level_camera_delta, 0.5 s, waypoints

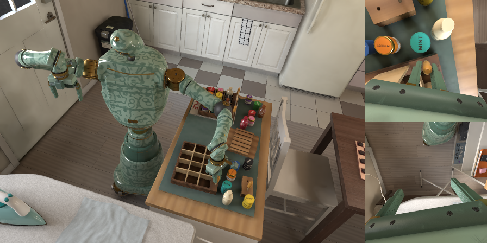R -497 812 955, 0 100 0, 99 0 -11, 110. L 234 1054 685, 13 98 -12, -69 0 -72, 22. Base. Camera 1149, 5 70 71, 100 -6 0

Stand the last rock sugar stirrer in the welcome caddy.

R500500500 L501488500500500500506 B500500500
